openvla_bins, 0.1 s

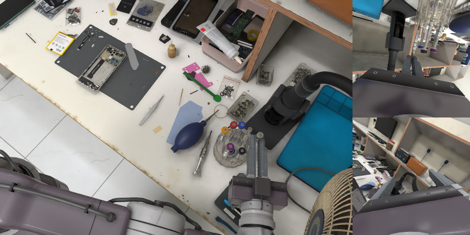R 217 169 337, 14 -89 43, 70 -22 -68, 110. L 184 56 689, 13 -86 50, -99 -13 3, 8. Camera 1670, -1 -39 -92

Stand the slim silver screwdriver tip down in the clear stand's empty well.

128 128 128 128 128 128 255 129 128 129 128 127 128 0
